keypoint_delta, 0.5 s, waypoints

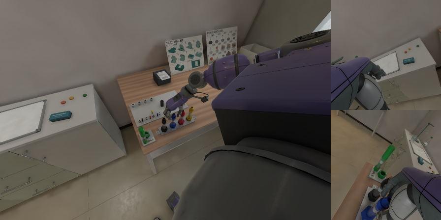R 46 476 358, 1 100 0, -96 1 -28, 30, tips 15 24 124, 24 69 125, 6 70 125, -10 40 66. L -468 132 18, 0 100 0, 71 0 -71, 96, tips 15 12 123, 21 -106 124, 4 -106 125, -13 -107 122. Base. Head -45 50. Camera 578, 0 77 64, 100 0 0

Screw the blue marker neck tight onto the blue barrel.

R499500499464500539534499461t500500500i500500500m500500499r500500500 L500500500 B500500500
